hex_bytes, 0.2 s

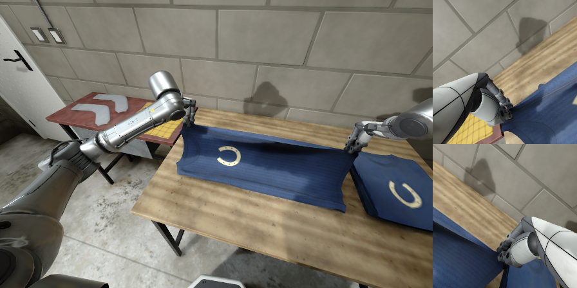R 489 414 407, 0 100 0, 26 0 96, 0, tips 17 41 135, 26 54 136, 8 56 137, -11 51 132. L -115 414 566, 0 100 0, -25 0 -97, 0, tips 16 -38 135, 25 -53 135, 6 -55 137, -11 -51 131. Base. Head 7 44. Camera 583, 0 69 72, 100 0 0

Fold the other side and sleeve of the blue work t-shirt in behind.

7F3739749800800800FFF8008008008008008008008008008008008007F08BD74E800800800FFF800800800800800800800800800800800800800800800800800
